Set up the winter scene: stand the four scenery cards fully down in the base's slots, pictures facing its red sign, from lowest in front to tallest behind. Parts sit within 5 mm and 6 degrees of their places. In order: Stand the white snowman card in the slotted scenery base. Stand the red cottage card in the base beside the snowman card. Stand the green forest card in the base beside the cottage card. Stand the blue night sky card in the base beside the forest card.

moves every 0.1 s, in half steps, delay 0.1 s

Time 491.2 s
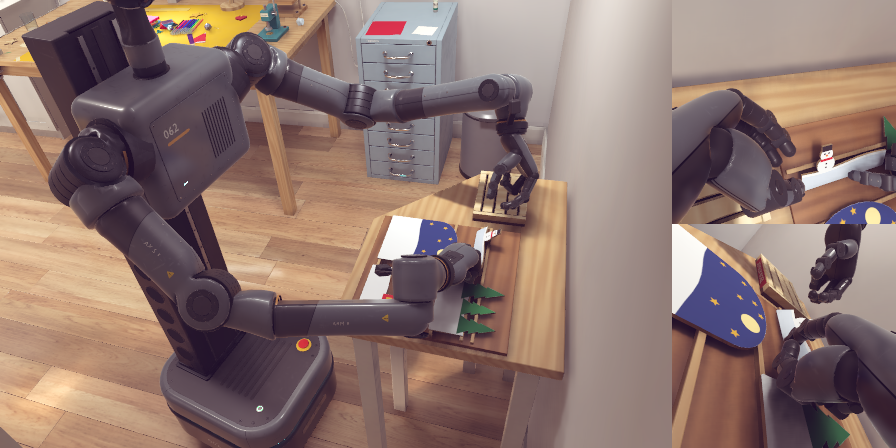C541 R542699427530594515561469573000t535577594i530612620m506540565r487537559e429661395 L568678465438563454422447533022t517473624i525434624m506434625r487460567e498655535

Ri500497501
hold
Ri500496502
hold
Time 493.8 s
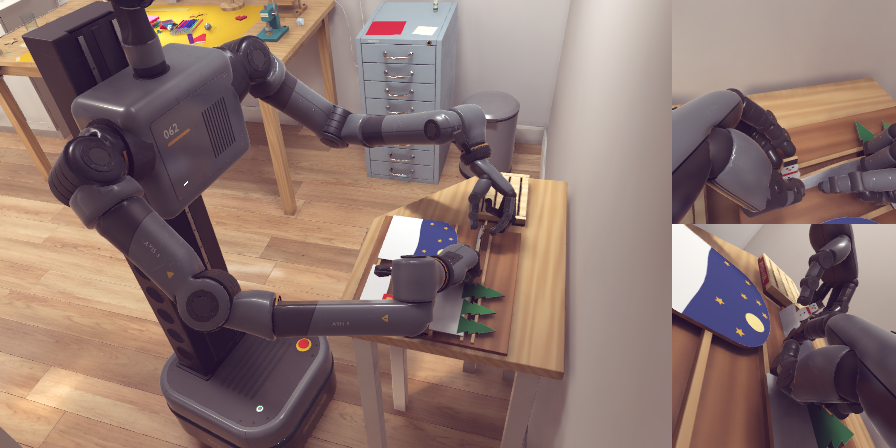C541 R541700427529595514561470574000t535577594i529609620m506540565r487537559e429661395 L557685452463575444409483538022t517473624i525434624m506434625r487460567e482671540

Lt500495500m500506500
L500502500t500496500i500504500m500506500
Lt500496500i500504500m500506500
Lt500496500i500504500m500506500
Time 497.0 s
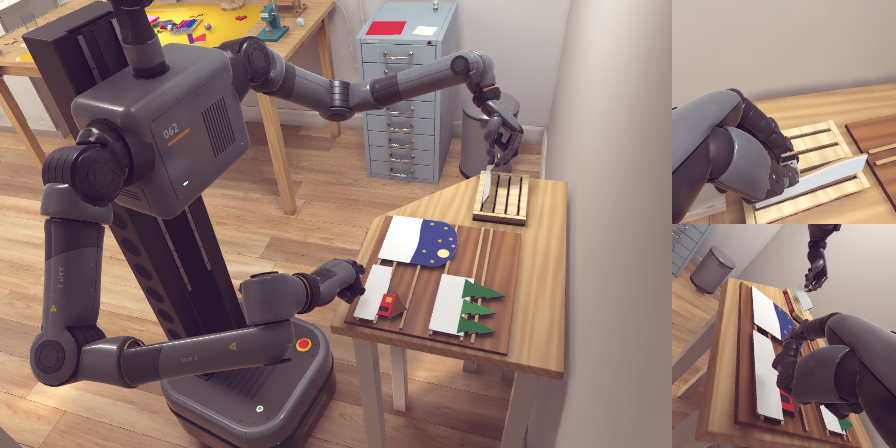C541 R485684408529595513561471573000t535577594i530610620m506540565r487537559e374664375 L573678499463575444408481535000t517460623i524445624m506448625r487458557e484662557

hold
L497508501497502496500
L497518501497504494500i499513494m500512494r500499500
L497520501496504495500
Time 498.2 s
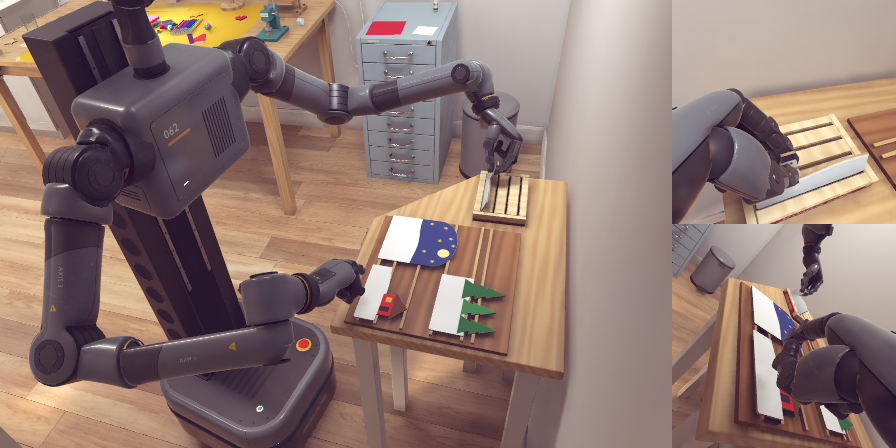C541 R485684408529595513561471573000t535577594i530610620m506540565r487537559e374664375 L573683499464575444409485538000t517460623i524445624m506448625r486457557e482664557

L488500505497500492500
L489502503496500487500
L494502503492500480500
L492504503492500476500
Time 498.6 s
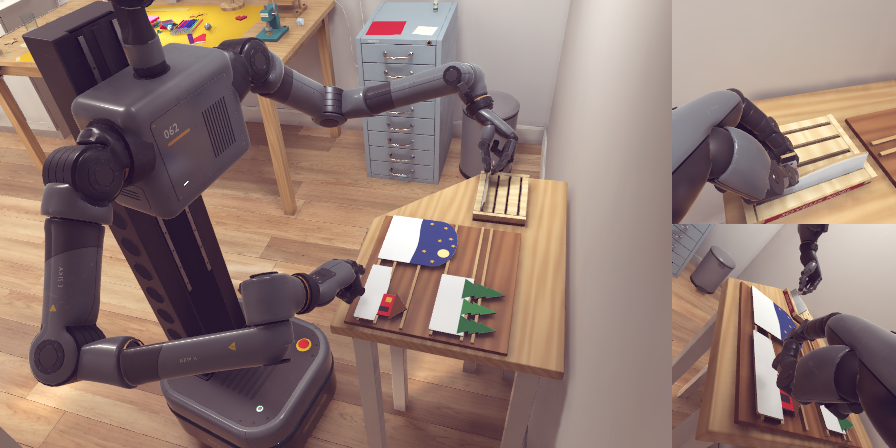C541 R485684408529595513561471573000t535577594i530610620m506540565r487537559e374664375 L572683500471576441408494538000t517460623i524445624m506447625r486457557e479666558

L487506502491500475500
L489506503491500477500
L491508504493500483500
L494510503497500489500t502477490
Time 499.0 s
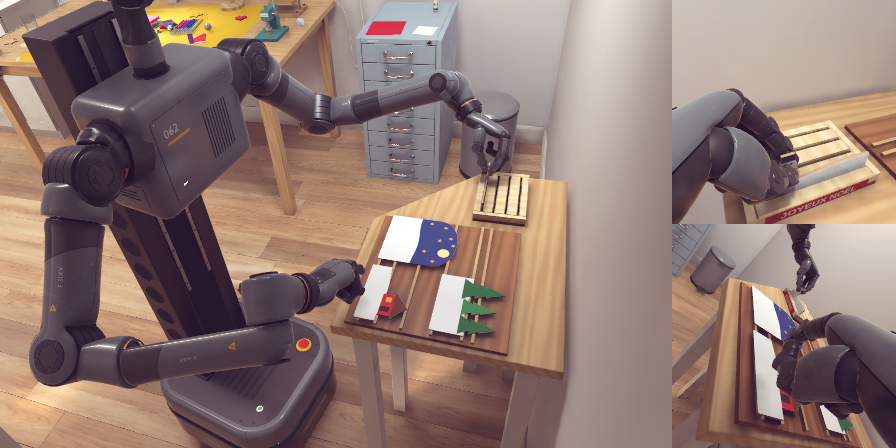C541 R485684408529595513561471573000t535577594i530610620m506540565r487537559e374664375 L570684500484576437408512538000t517460623i524445624m506448625r486457557e471671559

L497510501498500495500
L498506499
hold
hold
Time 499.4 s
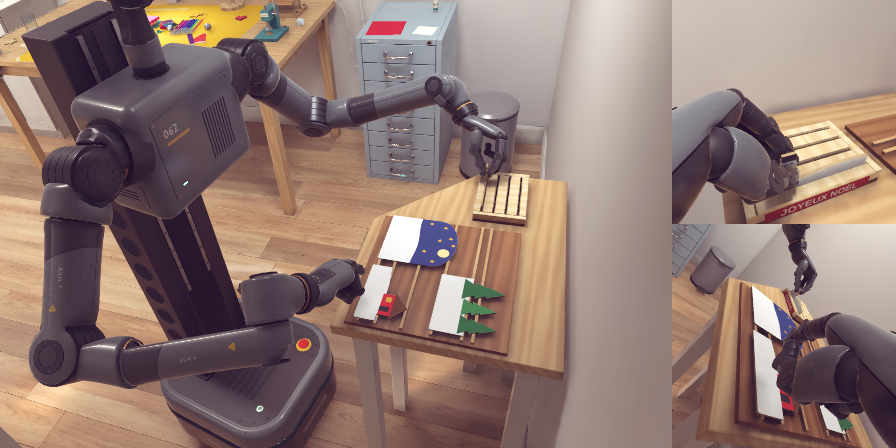C541 R485684408529595513561471573000t535577594i530610620m506540565r487537559e374664375 L569685500487576436409517538000t517460623i524445624m506448625r486457557e468673559

R500522500 L500506500t502482493i499510496m500510495
R499544497502498501500 Lt500494498i500503499m500503498
R499552497 Lt500501500i500499500m500499500
R499552497 Lt500501500i500499500m500499500
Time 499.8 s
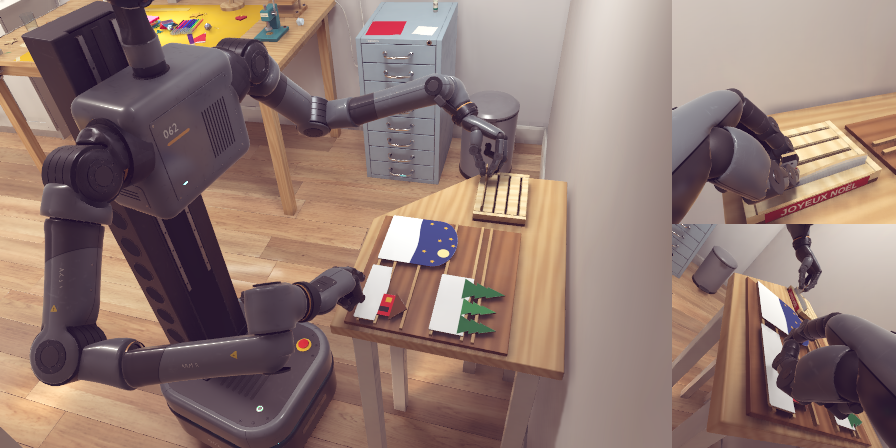C541 R485690408529595514561470574000t535577594i530610620m506540565r487537559e373665376 L569685500487576436409517538000t517461623i524444624m506447625r486457557e468673559

R500540500 Lt500502500i500498500m500498500
R500524500 Lt500502500i500498500m500498500
R498514499 L501494498t500506500i501494500m500493500r500501501
R497510501 L501484498t500510500i501490500m500488499r500501505
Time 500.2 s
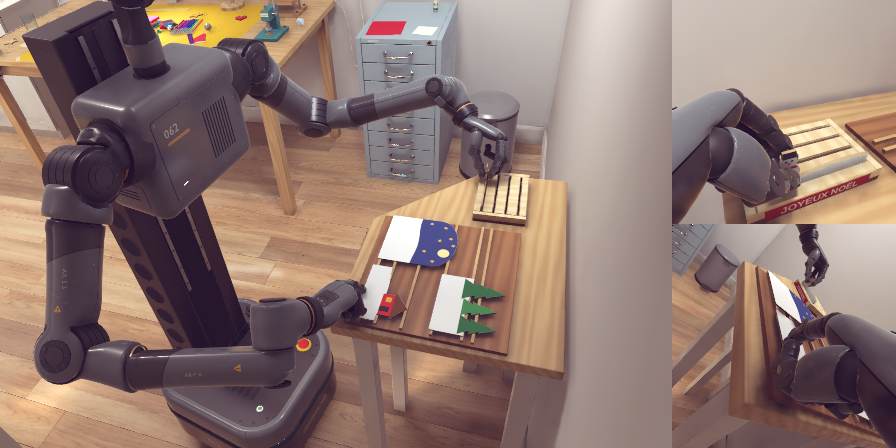C541 R485698408529595514561470574000t535577594i530611620m506540565r487537559e373668379 L569686500487576436409516538003t517463623i525442624m506444625r486457557e468673559

R496510503 L500464496t500508500i501493500m500490499r500501505
R495510502500500500500i500499501 L497448489501500503500t500505500r500501505
Ri500498501 L480448469504500509500r500501505
Ri500497501 L463460449505500516500r500501504
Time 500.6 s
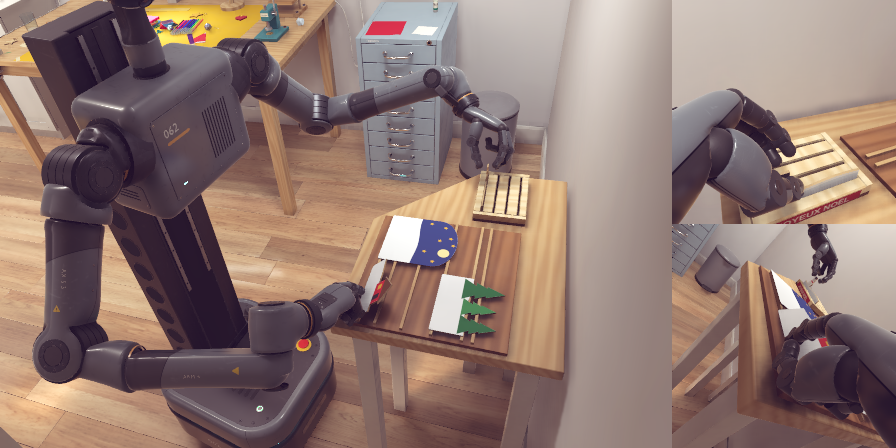C541 R484700408529594515560470574000t535577594i530612620m506540565r487537559e371668380 L568678498486576436408514538021t517472623i525434624m506434624r487459562e469672560

L448476430507500522500r500501503
Ri500497501 L441488418508500524500
Ri500496501 L437494413509500525500r500500501
L435496412509500527500
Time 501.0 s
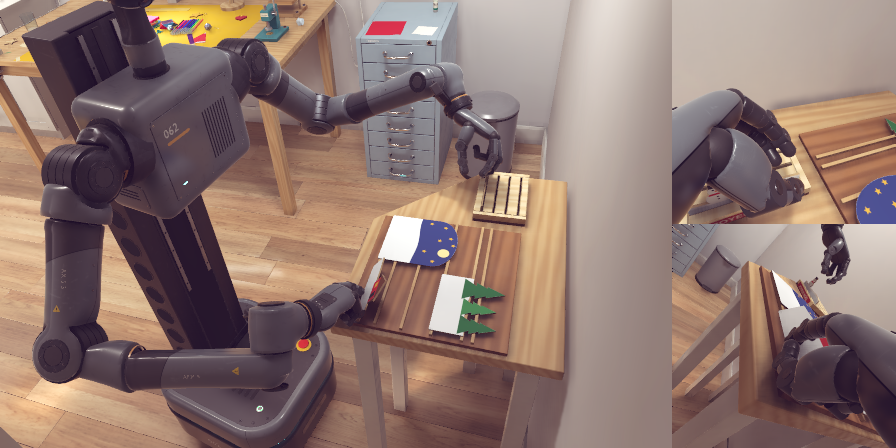C541 R484700408529594515560470574000t535577594i530612620m506540565r487537559e371668380 L556673483473576441407497538022t517472623i525434624m506433624r487460566e471671559

L435496412509500527500
Ri500496502 L437496413509500527500
L437496413509502525500
L437496413509502525500
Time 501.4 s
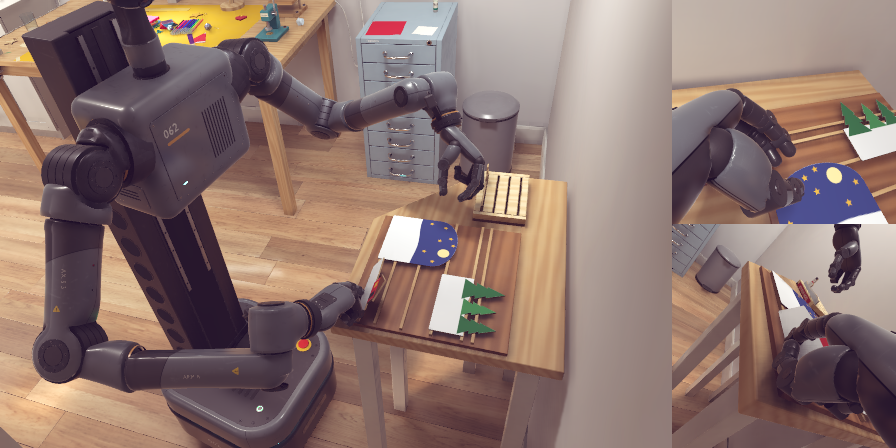C541 R484700408529594515560470574000t535577594i530611620m506540565r487537559e371668380 L541672464458573446410476537022t517472623i525434624m506433624r487460567e475672553

L437496413509500527500
Ri500496501 L437496413509500527500
L437498413509500527500
L437498413509500527500
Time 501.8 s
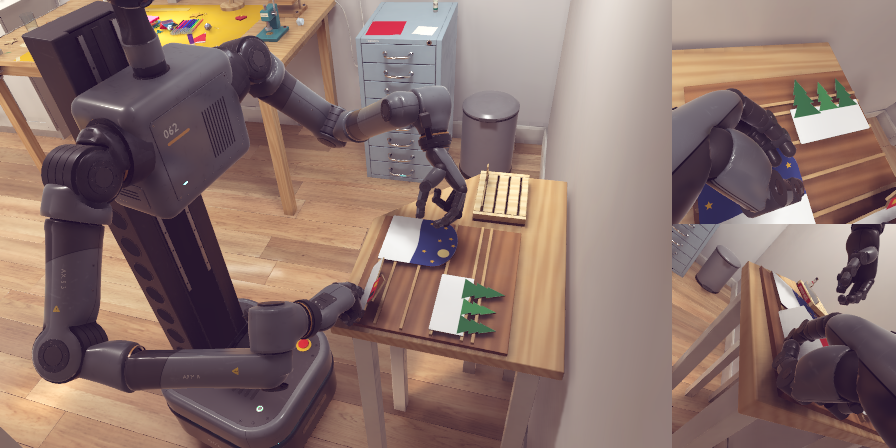C541 R484700408529594515560470574000t535577594i530610621m506540565r487537559e371668380 L526671445444567451417456535022t517472623i525434624m506433624r487460567e481672542

L440498417508500524500
L444498426507500522500
L459498445505502516500
L476498467503502511500
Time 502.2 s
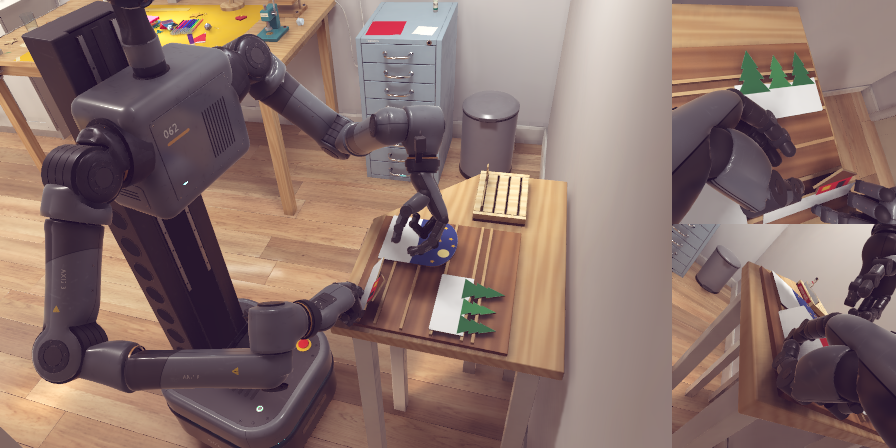C541 R484700408529594515560470574000t535577594i529610620m506540565r487537559e371668380 L513671428433559455427440531022t517472623i525434624m506433624r487460567e484672529

L489498486
L497500496
hold
hold
hold
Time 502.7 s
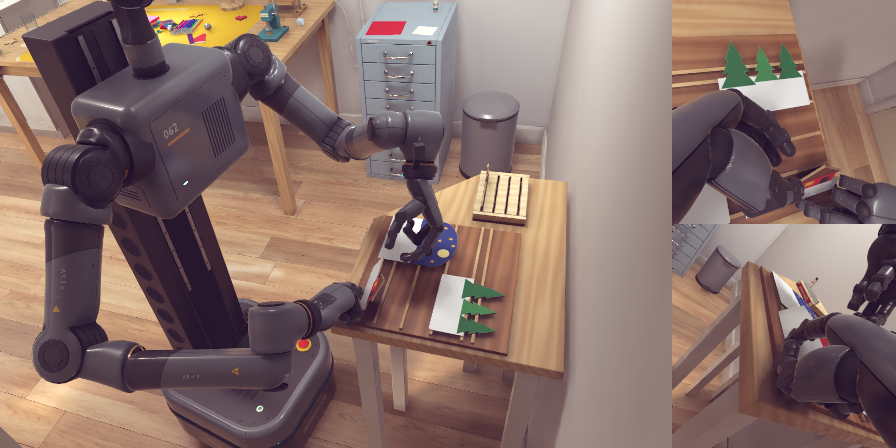C541 R484700408529594515560470574000t535577594i529610621m506540565r487537559e371668380 L511670426431557456429437531022t517472623i525434624m506433624r487460567e485671525

hold
hold
Ri500498502 L503502499
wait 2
Ri500496501
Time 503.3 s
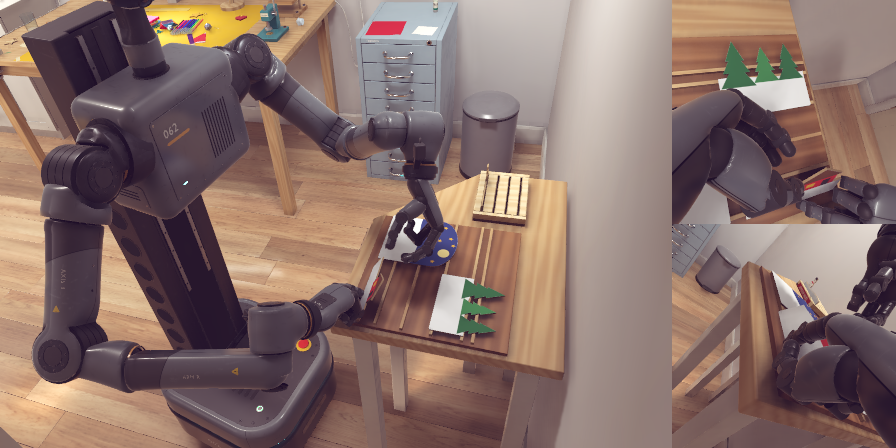C541 R484700408529594515560470574000t535577594i529609622m506540565r487537559e371668380 L511671425431557456429437531022t517472623i525434624m506433624r487460567e485671525

Ri499495501
L500500500
Ri500498500 L496504495498500495500
Ri500499500 L489508490497500489500
Ri500500499 L482514482495500484500
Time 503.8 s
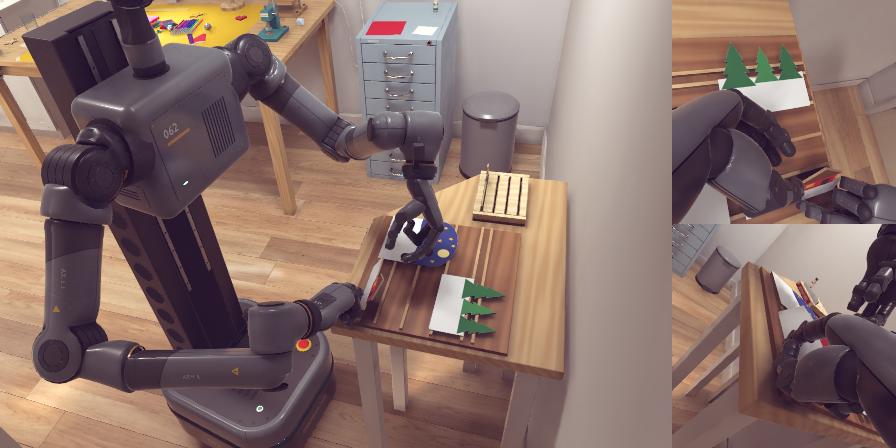C541 R484699408529594515560469574000t535577594i529608621m506540565r487537559e371668380 L511671425431558456428439532022t517472623i525434624m506433624r487460567e485671525

L474520475494500481500
Ri500501500 L470526475495500484500
Ri500500501 L472528476497500489500
L474528477
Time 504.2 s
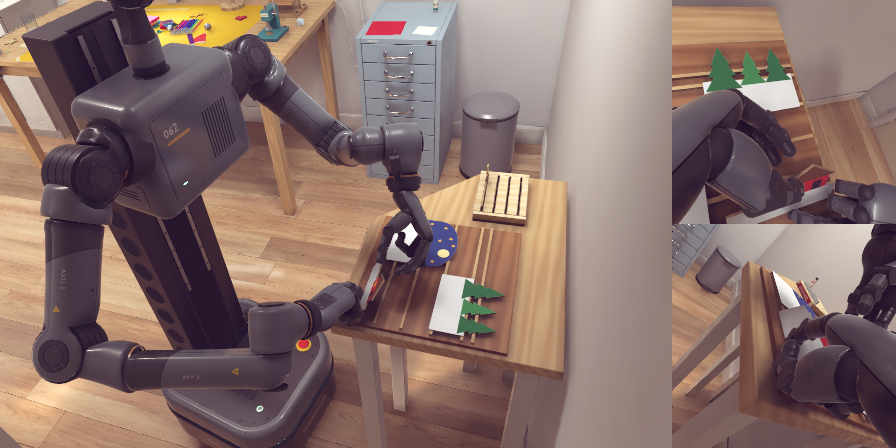C541 R484700408529594515560470574000t535577594i529609620m506540565r487537559e371668380 L506675421439564453421449534022t517472623i525434624m506433624r487460567e481674526

L476528481
L482520486
Ri500500499 L489512490
L496506495
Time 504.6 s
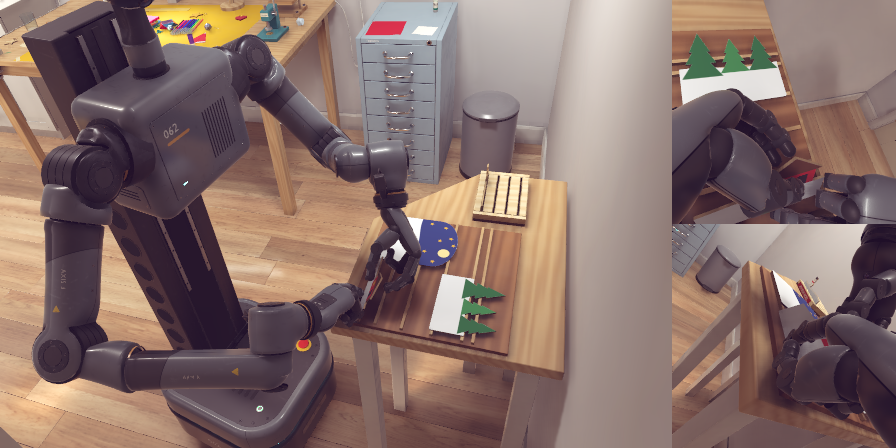C541 R484700408529594515560470574000t535577594i529610621m506540565r487537559e371668380 L500681416440565453420451534022t517472623i525434624m506433624r487460567e478676525

hold
hold
Ri500498501
Lt500498500i500501500m500502500
L502502501498498499500t500496500i500503500m500504500
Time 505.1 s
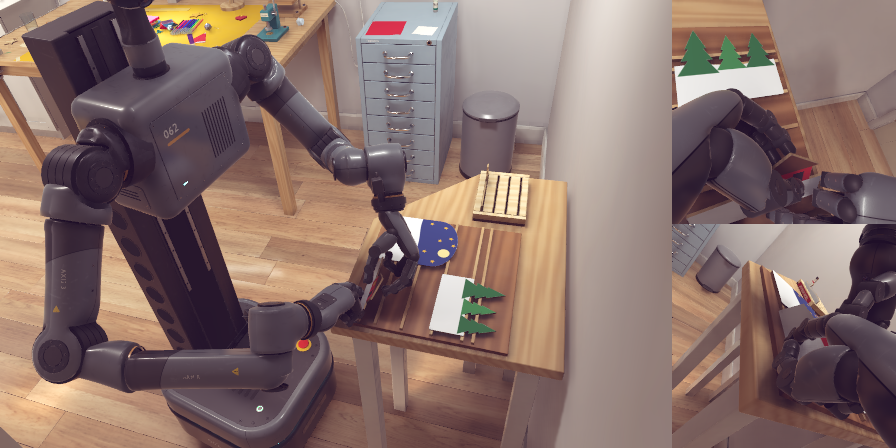C541 R484700408529595515560470574000t535577594i530610620m506540565r487537559e371668380 L500681416440565453420451534022t517472623i525434624m506433624r487460567e478676525

L501502503496498498500t500496500m500504500
Ri500499501 Lt500496500i500503500m500504500
Lt500496500i500504500m500504500
Rr500501500 Lm500504500
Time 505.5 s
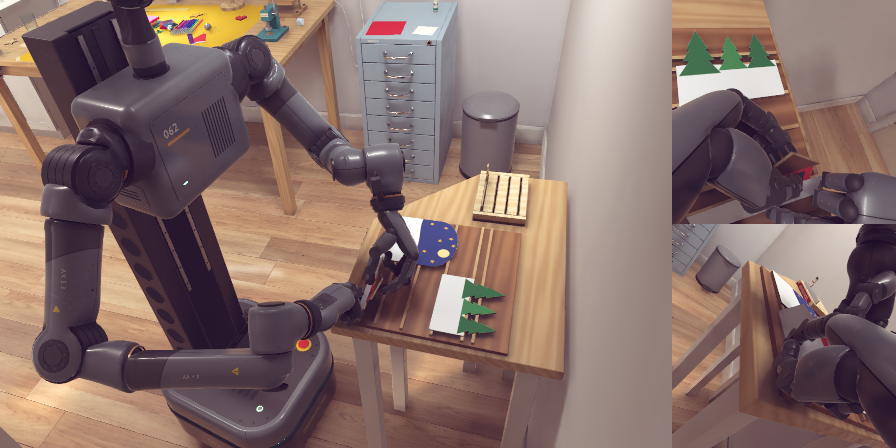C541 R484700408529594515560470574000t535577594i529610621m506540565r487537559e371668380 L500682416441565451419452534013t517468623i525437624m506438624r487460567e477677526

Lt500496500i500504500m500504500
Lt500496500i500504500m500505500
Lt500496500i500504500m500505500
Rr500499500 Lt500496500i500504500m500505500
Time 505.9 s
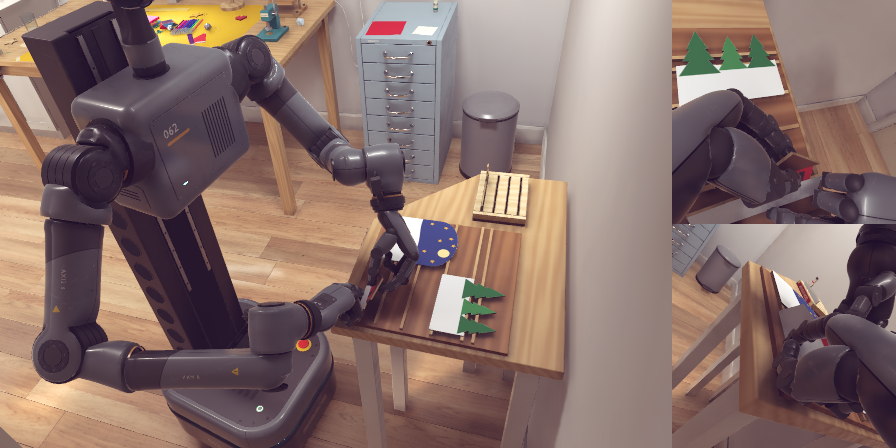C541 R484700408529594515560470574000t535577594i529610621m506540565r487538559e371668380 L500682416441565451419452534003t517463623i524442624m506444624r487460567e477677526

Lt500496500i500504500m500505500
R497496501 Lt500501500i500504500m500499500
R493488501 L500500500t500495498i500502499m500502498
R488476501 L501492498t502484494i500505497m500507496r500500498
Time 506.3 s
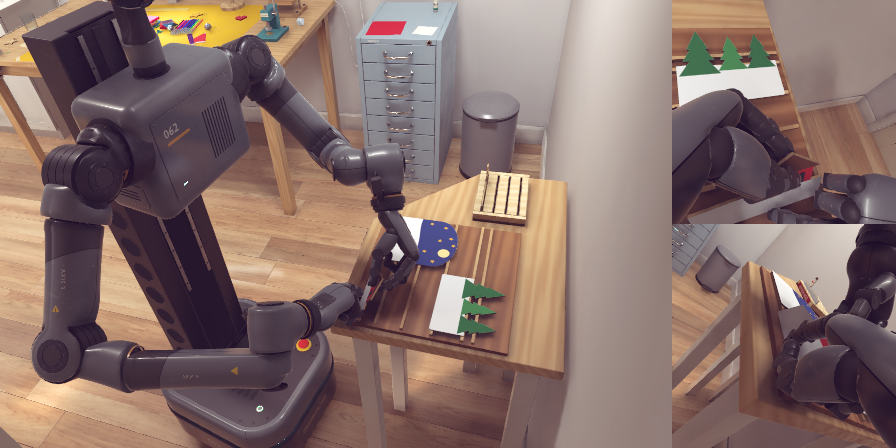C541 R483699408529595515560470574000t535577594i529609621m506540565r487537559e371668380 L500682416441565451419452534001t517463624i524445625m506446625r487460567e477677526

R486470502i500501499 L505482498t503475489i499509495m500511494r500500497
R486476502 L513468500501500498500t503475489i499511495m500512494
R490486502 L523460503i499512495r500500497
L545464514498500495500r500500497
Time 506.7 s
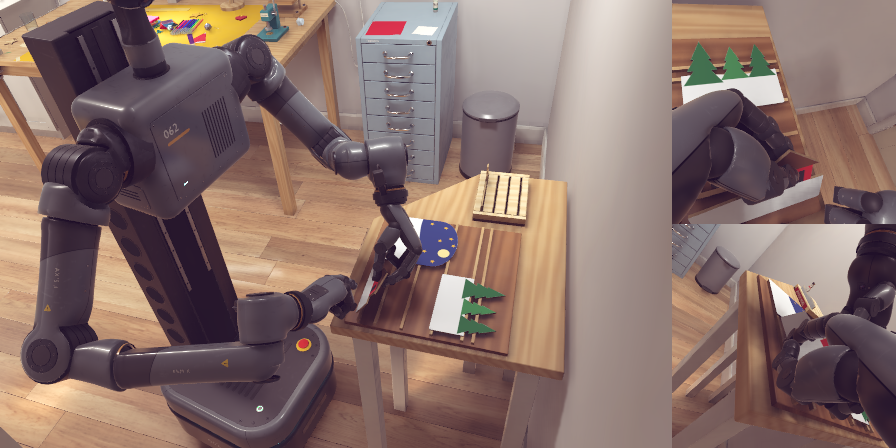C541 R480694408529595514561470574000t535577594i530610620m506540565r487537559e369666378 L502677416442565452419453534000t517460623i524445624m506447624r487460564e479676525

R502498501 L568474526497500492500
R513496498 L585482535497500489500r500500497
R526494493 L593486542495498488500
R553490485 L597490544496498487500
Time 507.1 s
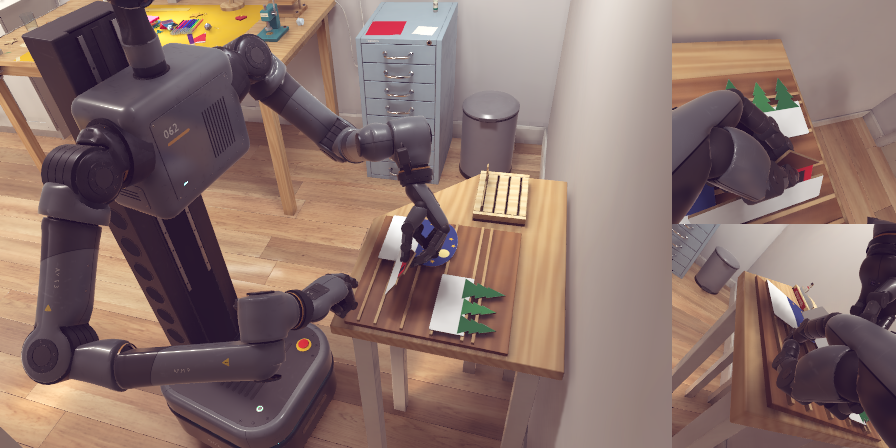C541 R482693408529595515561470574000t535577594i530610620m506540565r487537559e369666378 L518671422446568450416459535000t517460623i524445624m506447624r487460560e484672526

R577484477 L599490545496498487500t504477490r500499498
R593480474e595498495 L599490545496498487500
R598480472 L597490544498498487500
R598480472 L595490543498498487500r500499498
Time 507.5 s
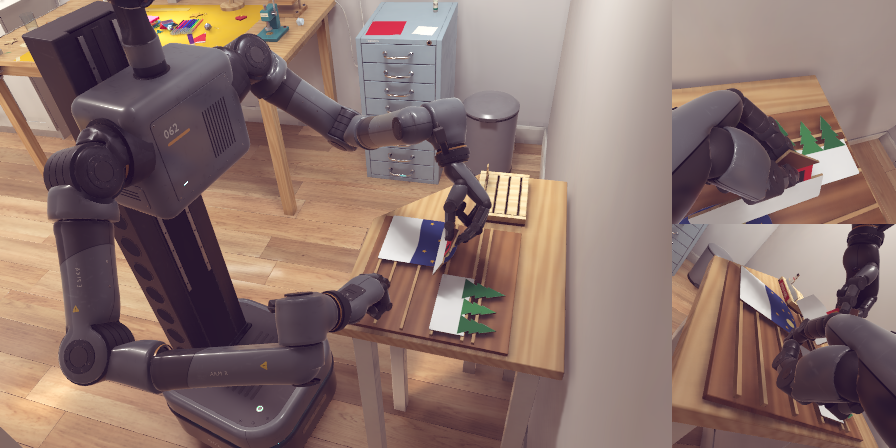C541 R499689403529595515561470574000t535577594i530610620m506540565r487537559e385666376 L539669431454571447412468535000t517460623i524445624m506447624r487459558e488668531

R593480472498502499500 L596490545496498487500
R571484481 L589492551495498488500
R546490486 L577494556497498489500
R522496493 L556502565
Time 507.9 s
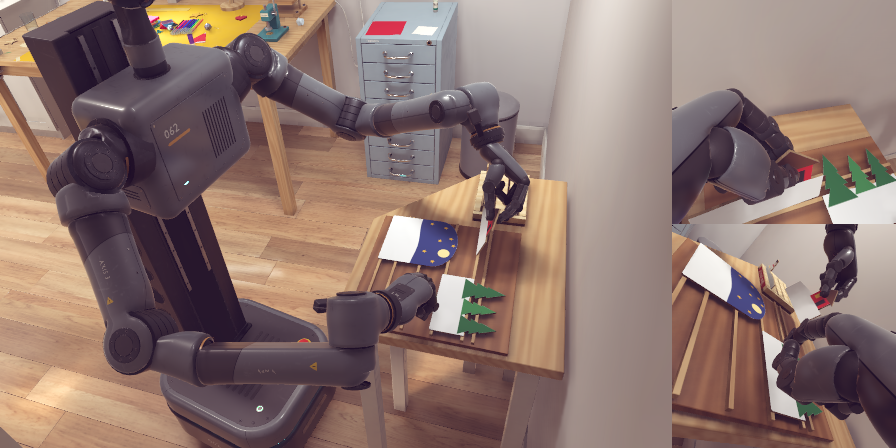C541 R517686397528595515561470573000t535577594i530610620m506540565r487537559e405661376 L560667442461573445409477535000t517460623i524445624m506447624r487458556e493662533

L540508575499498497500
L531510584
L525512585
L525512585
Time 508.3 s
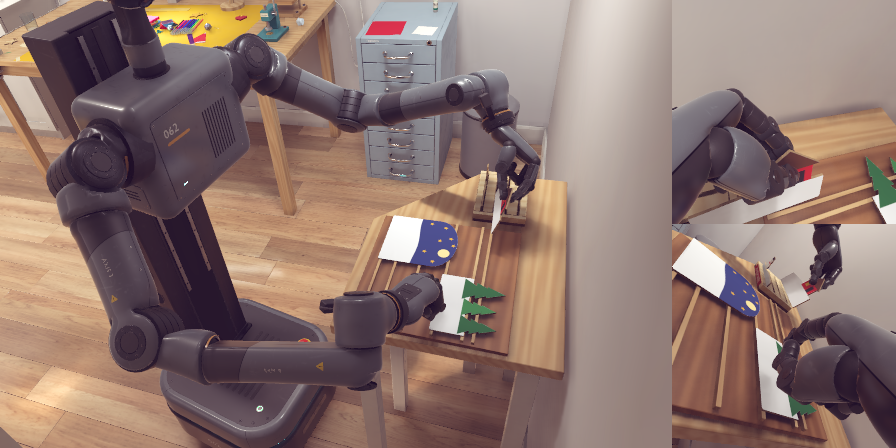C541 R519685397529595514561470573000t535577594i530610620m506540565r487537559e407660377 L569669458463574444408480534000t517460623i524445624m506447624r487458556e493661540

L525512585
L524512580
L521512572
L516508551
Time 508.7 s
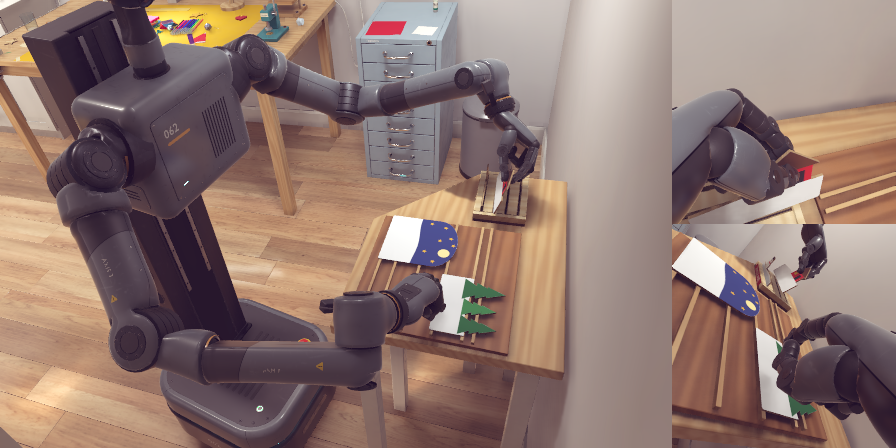C541 R519685397529595514561470573000t535577594i530610620m506540565r487537559e407660377 L574672476463574444408480534000t517460623i524445624m506447624r487458556e491660548

L508504531
hold
L501500503
hold
